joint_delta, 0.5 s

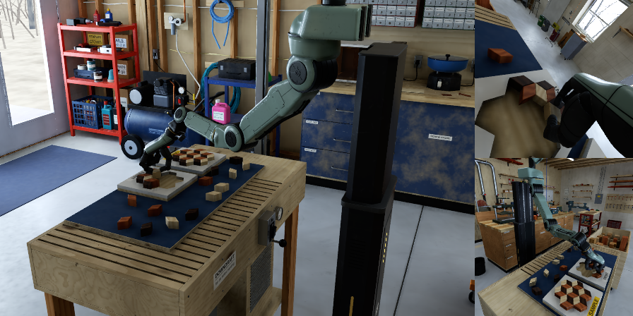R joints 25 42 54 30 -74 -56, 766 -193 58, 1 0 -100, 88 48 1, 13, tips 22 34 129, 23 78 131, 8 54 76, -13 51 67. Torso joints 750. Base. Camera -304 1361 827, 39 -85 -36, -91 -41 0

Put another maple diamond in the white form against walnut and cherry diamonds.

R500500496501504498499t500499500i500501500m500499501r500499500 B500500500
